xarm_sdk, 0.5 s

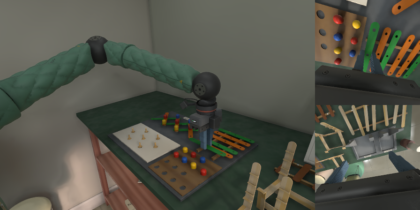R 679 -512 254, 0 0 -100, 0 -100 0, 110. L 747 -29 53, 0 0 -100, 100 7 0, 17. Base. Camera 309 -446 422, 49 80 -34, 83 -55 -9
right.set_servo_cartesian([679.0, -511.5, 254.3, -179.9, 0.1, 0.0])
right.set_gripper_position(850)
left.set_servo_cartesian([747.5, -28.9, 53.2, 179.8, -0.1, 94.0])
left.set_gripper_position(134)
base.move(0.0, 0.0, 0.0)

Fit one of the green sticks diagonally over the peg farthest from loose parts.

right.set_servo_cartesian([678.7, -510.6, 254.9, -179.9, 0.1, 0.0])
left.set_servo_cartesian([711.7, 63.1, 68.3, 180.0, -0.2, 106.8])
left.set_gripper_position(3)
base.move(0.0, -0.1, 0.0)
